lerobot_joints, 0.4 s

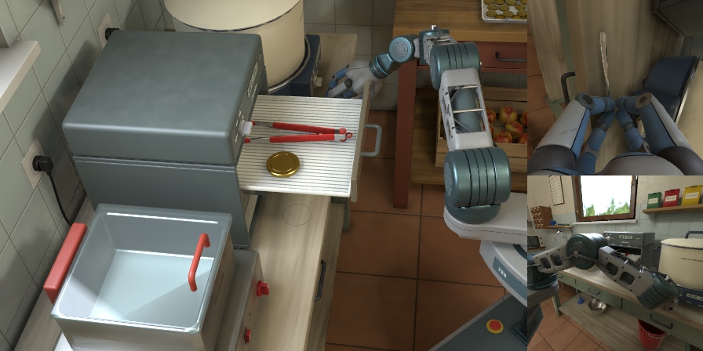R joints 47 76 64 61 -54 29 5, 95 -692 27, 51 -51 -69, -14 -85 51, 9, tips 0 -13 157, 14 0 158, 0 15 157, -14 0 157. Torso joints 589. Camera 1001 530 1326, -33 -61 -72, -82 56 -10
{"j1.pos": 47.4, "j2.pos": 75.6, "j3.pos": 63.7, "j4.pos": 61.0, "j5.pos": -54.0, "j6.pos": 29.0, "j7.pos": 5.1, "grip.pos": 6, "thumb_x.pos": 0.0, "thumb_y.pos": -13.3, "thumb_z.pos": 157.0, "index_x.pos": 14.5, "index_y.pos": 0.0, "index_z.pos": 157.7, "middle_x.pos": 0.0, "middle_y.pos": 14.6, "middle_z.pos": 157.5, "ring_x.pos": -13.6, "ring_y.pos": 0.0, "ring_z.pos": 157.1, "t1.pos": 588.5}

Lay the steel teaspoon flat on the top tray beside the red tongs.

{"j1.pos": 35.3, "j2.pos": 86.4, "j3.pos": 58.9, "j4.pos": 70.6, "j5.pos": -51.2, "j6.pos": 25.6, "j7.pos": 1.3, "grip.pos": 8, "thumb_x.pos": 0.0, "thumb_y.pos": -17.4, "thumb_z.pos": 159.2, "index_x.pos": 14.3, "index_y.pos": 0.0, "index_z.pos": 157.7, "middle_x.pos": 0.0, "middle_y.pos": 14.1, "middle_z.pos": 158.0, "ring_x.pos": -16.0, "ring_y.pos": 0.0, "ring_z.pos": 158.0, "t1.pos": 588.4}
